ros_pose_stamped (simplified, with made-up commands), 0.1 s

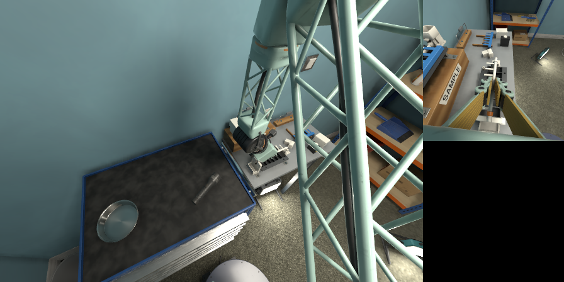R 609 322 121, 61 -21 -76, -42 -90 -9, 8. Camera 38 259 819, 48 40 -78, 64 -77 0
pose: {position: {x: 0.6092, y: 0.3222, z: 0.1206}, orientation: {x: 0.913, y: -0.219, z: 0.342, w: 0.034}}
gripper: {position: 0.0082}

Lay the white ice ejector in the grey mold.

pose: {position: {x: 0.6093, y: 0.3222, z: 0.1149}, orientation: {x: 0.912, y: -0.220, z: 0.344, w: 0.031}}
gripper: {position: 0.0005}
